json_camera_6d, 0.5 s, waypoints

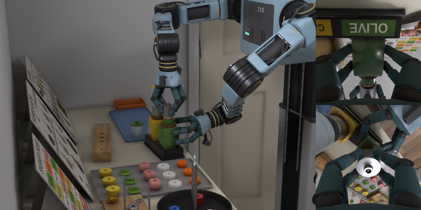R 35 14 1744, 2 96 29, 90 11 -42, 16, tips 20 -15 129, 19 17 130, -19 17 130, -19 -17 130. L 52 99 1775, -91 33 -26, 36 27 -89, 49, tips 18 32 130, 19 -33 131, -19 -33 131, -19 33 131. Base. Camera 1521, -2 -95 -30
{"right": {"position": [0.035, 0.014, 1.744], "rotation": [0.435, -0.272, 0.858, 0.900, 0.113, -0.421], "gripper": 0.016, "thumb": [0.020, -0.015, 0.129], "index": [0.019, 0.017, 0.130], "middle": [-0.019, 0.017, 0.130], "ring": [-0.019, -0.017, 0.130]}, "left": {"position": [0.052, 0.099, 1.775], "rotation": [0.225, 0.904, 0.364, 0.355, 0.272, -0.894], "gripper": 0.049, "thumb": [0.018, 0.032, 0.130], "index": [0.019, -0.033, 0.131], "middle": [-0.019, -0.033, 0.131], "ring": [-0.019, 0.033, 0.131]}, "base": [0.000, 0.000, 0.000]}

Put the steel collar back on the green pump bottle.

{"right": {"position": [0.036, 0.014, 1.745], "rotation": [0.432, -0.275, 0.859, 0.902, 0.118, -0.416], "gripper": 0.001, "thumb": [0.017, 0.008, 0.118], "index": [0.024, -0.022, 0.102], "middle": [-0.014, -0.025, 0.099], "ring": [-0.014, 0.025, 0.099]}, "left": {"position": [0.052, 0.098, 1.775], "rotation": [0.232, 0.900, 0.368, 0.358, 0.273, -0.893], "gripper": 0.034, "thumb": [0.018, 0.003, 0.120], "index": [0.019, 0.011, 0.111], "middle": [-0.019, 0.011, 0.111], "ring": [-0.019, -0.011, 0.111]}, "base": [0.000, 0.000, 0.000]}
